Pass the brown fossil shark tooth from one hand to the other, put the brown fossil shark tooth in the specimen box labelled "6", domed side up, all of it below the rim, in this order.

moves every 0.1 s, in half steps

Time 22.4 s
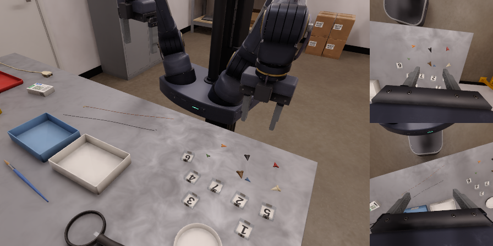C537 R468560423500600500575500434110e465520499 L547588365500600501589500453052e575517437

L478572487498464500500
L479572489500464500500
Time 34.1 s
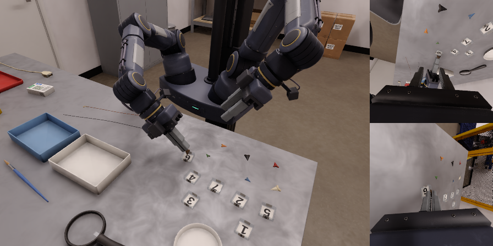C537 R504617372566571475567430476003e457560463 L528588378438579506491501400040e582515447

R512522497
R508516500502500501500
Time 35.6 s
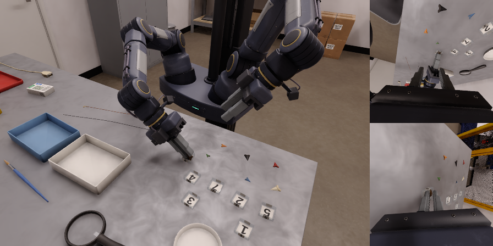C537 R506621371566572476567430475009e458562462 L528588378438579506491501400040e582515447

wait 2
R493492506
R486482509
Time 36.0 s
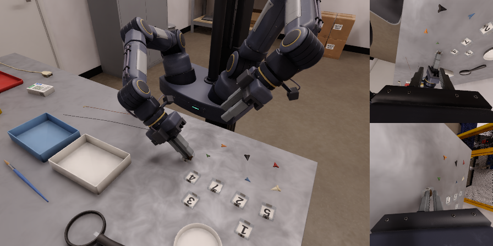C537 R506621371566572476567430475009e458562462 L528588378438579506491501400040e582515447

R474466512
R465452516
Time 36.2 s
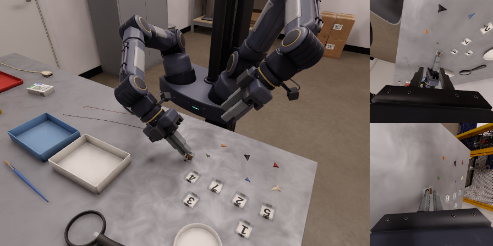C537 R503618372566572476567430475009e457560463 L528588378438579506491501400040e582515447

R453432519
R448418523
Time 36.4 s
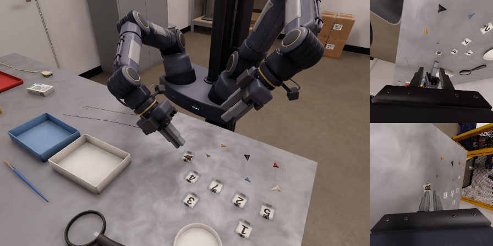C537 R499611374566572476567430475009e454557466 L528588378438579506491501400040e582515447

R454420521
R463434517
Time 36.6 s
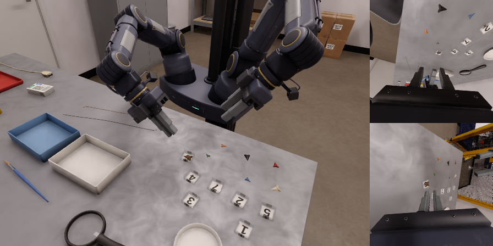C537 R493603376566571476567430475009e452553469 L528588378438579506491501400040e582515447

R480462511
hold
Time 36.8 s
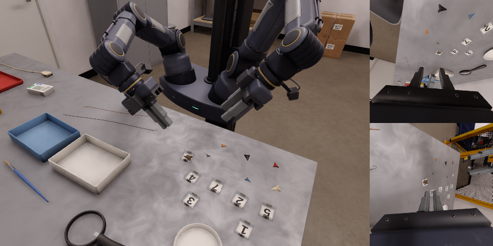C537 R491598377566572476567430475009e452551470 L528588378438579506491501400040e582515447

hold
hold
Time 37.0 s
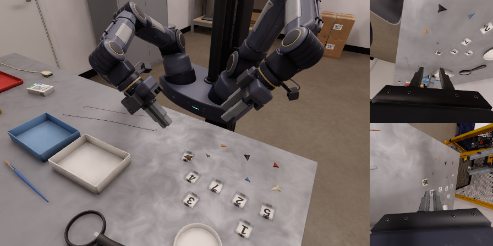C537 R491598377566572476567430475009e452552470 L528588378438579506491501400040e582515447

hold
hold
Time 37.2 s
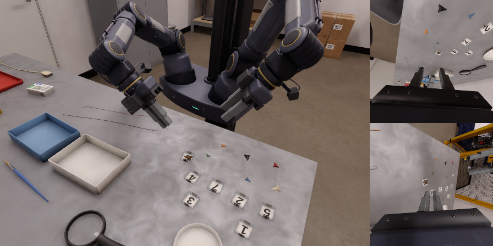C537 R491598377566572476567430475009e452552470 L528588378438579506491501400040e582515447

hold
hold
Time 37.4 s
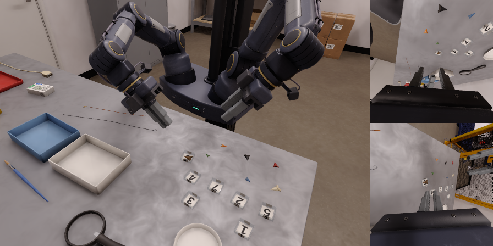C537 R491598377566572476567430475009e452552470 L528588378438579506491501400040e582515447

hold
hold
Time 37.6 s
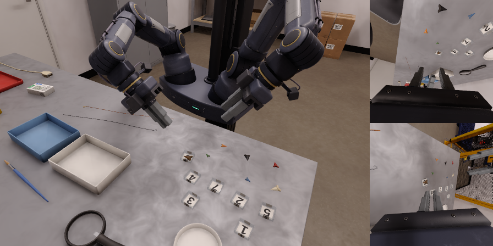C537 R491598377566572476567430475009e452552470 L528588378438579506491501400040e582515447

done
